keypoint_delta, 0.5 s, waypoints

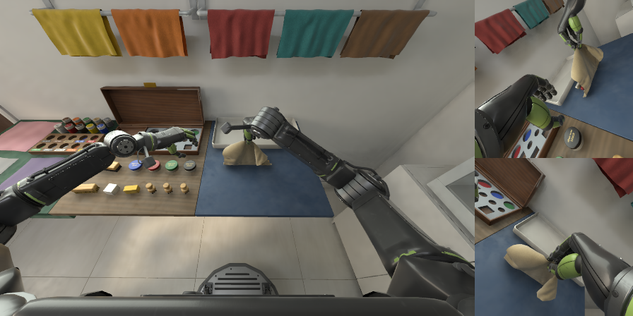R 41 418 459, -2 99 16, -13 -16 98, 0, tips 15 38 124, 22 50 126, 4 49 125, -12 56 121, -27 49 109. L -188 442 432, 29 91 29, -66 41 -63, 47, tips 15 -16 124, 21 -78 125, 4 -77 126, -13 -78 122, -27 -80 109. Base. Head 0 49. Camera 1404, 0 75 66, 100 0 0

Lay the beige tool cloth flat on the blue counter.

R503470523494492549494483547t501508498i499495498m500498499r500500500l499501500 L494501498505498505498500500t500500500i500501500m500500500r500500500l500501500 B500500500
